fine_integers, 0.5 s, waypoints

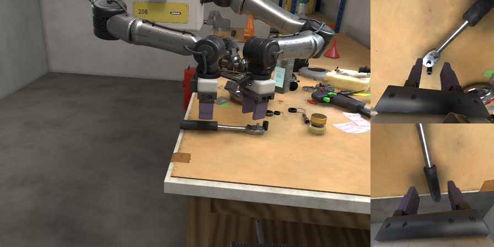R 489 206 65, 0 0 -100, 100 7 0, 62. L 481 343 68, 0 0 -100, -84 -54 0, 40. Camera 1399 242 446, -90 -9 -42, -12 99 3
48871,20628,6454,21359,23024,-45,6200,48126,34322,6760,-27600,14995,38,3995

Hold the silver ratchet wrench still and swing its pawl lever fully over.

49069,20650,2254,21390,22930,13,2357,48125,34322,4960,-27598,14999,41,3995
